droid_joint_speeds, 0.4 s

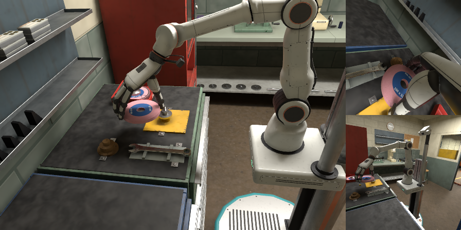R joints 0 2 106 17 51 -64, 617 93 110, 1 1 -100, 83 56 2, 136, tips 22 -7 178, 30 158 171, 6 159 172, -18 153 171, -39 147 146. Torso joints 578. Base. Camera 339 896 667, 16 -80 -57, -98 -16 -5

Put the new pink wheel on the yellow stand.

[0.34, -0.30, 0.35, 0.15, 0.14, -0.46, 0.05, 0.000, 0.000, 0.000, 0.000, 0.000, 0.000, 0.000, 0.000, 0.000, 0.000, 0.000, 0.000, 0.000, 0.000, 0.000, 0.000, 0.000, 0.000, 0.000]
